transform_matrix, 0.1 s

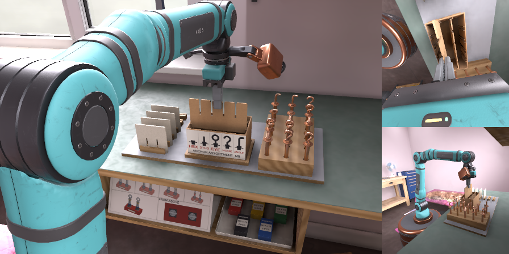R 718 -112 177, 0 0 -100, 100 -9 0, 2. Base. Camera -90 -241 613, 82 21 -53, 21 -98 -6
matrix: 0.094 0.996 0.001 0.718 0.996 -0.094 -0.003 -0.112 -0.003 0.002 -1.000 0.177; gripper: 0.002
base: 0.000 0.000 0.000

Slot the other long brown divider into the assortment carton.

matrix: 0.095 0.996 0.001 0.718 0.996 -0.095 -0.004 -0.111 -0.003 0.002 -1.000 0.128; gripper: 0.000
